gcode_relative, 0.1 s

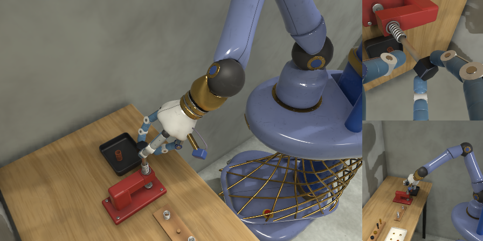R 552 254 195, 66 -1 -75, 75 1 66, 33, tips 0 -31 147, 20 7 150, -20 8 151. Camera 526 709 771, -8 -67 -74, -99 12 0

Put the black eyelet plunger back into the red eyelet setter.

G91 G1 X-0.4 Y-0.2 Z-8.4 A0.0 B0.0 C0.0 S18.3
